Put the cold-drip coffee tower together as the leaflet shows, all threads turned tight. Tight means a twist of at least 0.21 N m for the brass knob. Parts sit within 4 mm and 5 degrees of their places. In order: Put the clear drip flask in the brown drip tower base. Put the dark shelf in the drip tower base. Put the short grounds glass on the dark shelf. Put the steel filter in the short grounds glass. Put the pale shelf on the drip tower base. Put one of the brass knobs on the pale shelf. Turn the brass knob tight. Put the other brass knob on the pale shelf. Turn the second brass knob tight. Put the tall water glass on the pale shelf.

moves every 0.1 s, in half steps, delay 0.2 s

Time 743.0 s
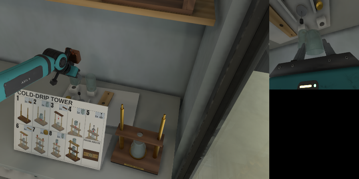C543 R434679466518585550406500535055

R592444405499508498500
R596448406499508498500
R599450408500508500500
R601454410500508500500
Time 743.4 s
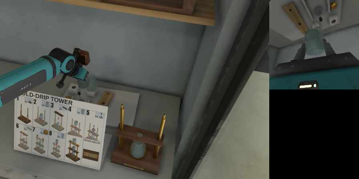C543 R449670450520585549408500539055

R601456411499508498500
R602456411499508498500
R602456409499508498500
R603456409500508500500
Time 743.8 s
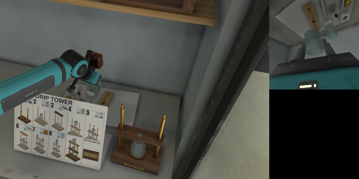C543 R466662435522585548410500543055

R603458410499508498500
R603458411499508498500
R603458411499508498500
R602458410500508500500
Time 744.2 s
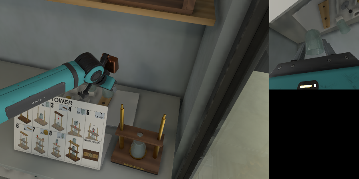C543 R484656420524585547411500546055

R602460407500508500500
R600466404499508498500
R595474400499508498500
R587490394499508498500
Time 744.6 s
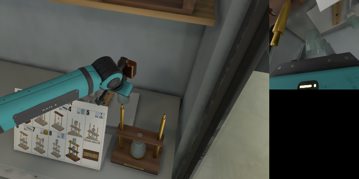C543 R501649405526585546414499550055

R574510391
R548542398501504497500
R522570414
R503576444500502500500
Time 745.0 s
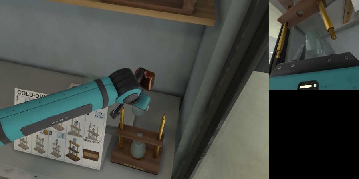C543 R515651387528585545415500553055

R495564470
R496542490
R498522497
R497506499
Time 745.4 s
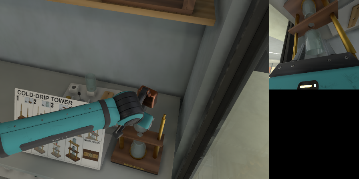C543 R516662380528585545416500554055

hold
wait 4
R494496499
hold
hold
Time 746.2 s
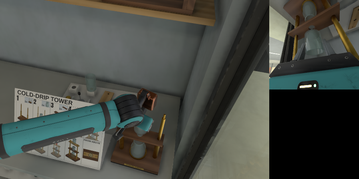C543 R516663380528585545416500554055

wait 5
R499502498
R499506498
R499512498
R496514498
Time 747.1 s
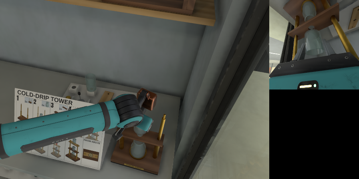C543 R515664380528585545416500554055

R496516498
R496516498
R497518499
R497522499
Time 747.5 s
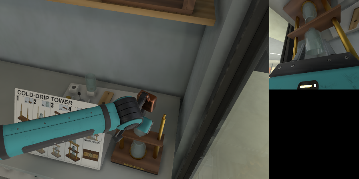C543 R515667380528585545416500554055

R497522499
R497518499
hold
hold
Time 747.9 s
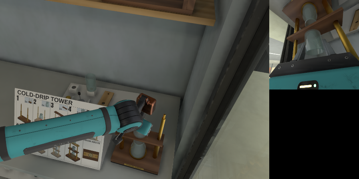C543 R515671380528585545416500554055

hold
R499498498500500500519
hold
hold
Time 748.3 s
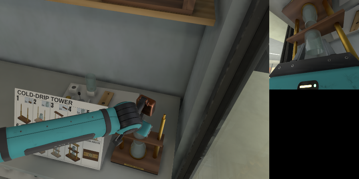C543 R515672380528585545416500554060

hold
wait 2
R493476493
R489452486
R477422472
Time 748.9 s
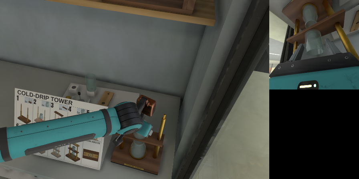C543 R515671380528585545416500554074

R463410457497498499471
R438414440496496500500
R414428432494494502500
R390446453495492503500
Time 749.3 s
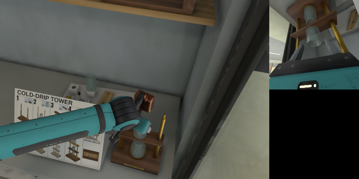C543 R510658374528585544415500553051

R378456488495492503500
R378466533495492503500
R386476566493494504500
R398482592495494503500
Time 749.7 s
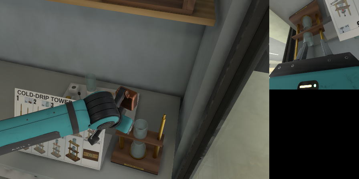C543 R492650370525587543413501549045

R406488607495494503500
R413492616
R417494620499496503500
R421498621499496503500
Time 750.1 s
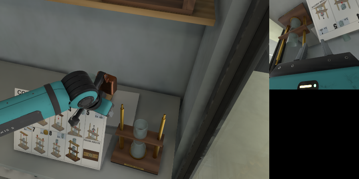C543 R476648387523589541412501547045

R421500620499496503500
R423510621499496503500
R422518621499496503500
R424530619499496503500
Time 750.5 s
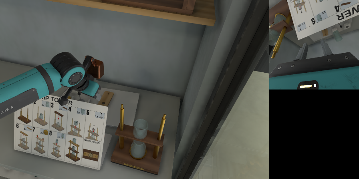C543 R463649407521589540411501545045

R424540616
R428552611498496501500
R430564608
R434574603501496502500
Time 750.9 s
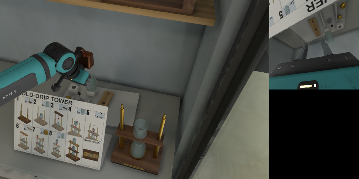C543 R451655427520590539410501544045

R438584598501496502500
R443592589
R447602584
R455608574501498502500
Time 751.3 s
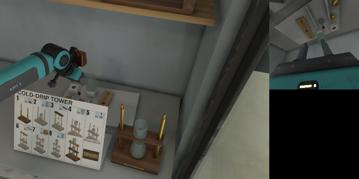C543 R440669443518590538409501542045

R465610562
R478592543
R487570525
R496538511
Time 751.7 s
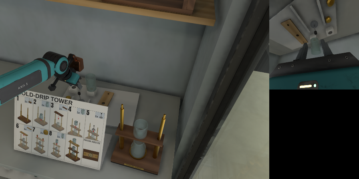C543 R434687455518591538409500541045

R499518503500500500500
hold
hold
hold
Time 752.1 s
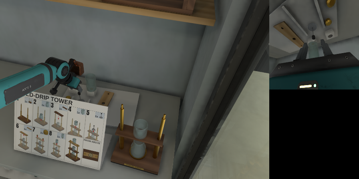C543 R434692456517591539409500541045

hold
R499496498
hold
R501496497
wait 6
R501514502
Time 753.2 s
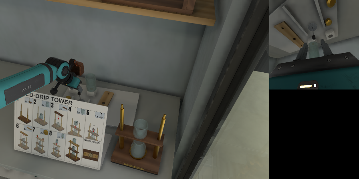C543 R434692456517591538409500541045

R503532507
R505546511
R506548513
R505540511
R503530507
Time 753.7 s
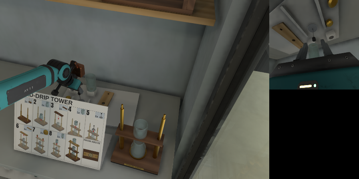C543 R434697458517591538409500541045

R502516504
hold
hold
hold
